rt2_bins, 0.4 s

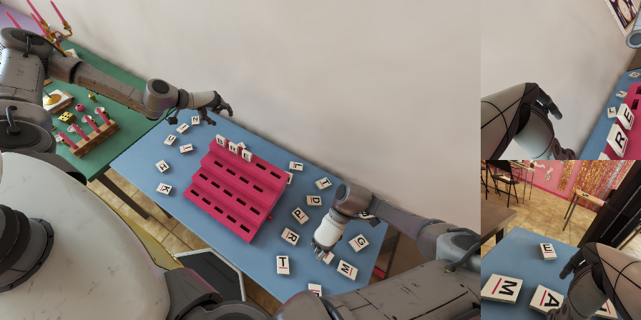R 439 -348 52, -5 -21 -98, -98 22 1, 36, tips 13 15 134, 16 87 136, 7 47 80, -11 44 71. L 570 187 274, 32 -27 -91, -73 54 -41, 35, tips 13 -15 134, 16 -86 136, 7 -47 80, -11 -43 71. Base. Camera 153 -206 852, 44 33 -83, 58 -81 -2

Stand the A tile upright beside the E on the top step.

0 128 127 118 125 129 128 166 128 128 128 128 128 128 128 128 128 128 128 128 128 128 128 128 128 128 168 128 128 128 128 128 128 128 128 128 128 128 128 128 128 128
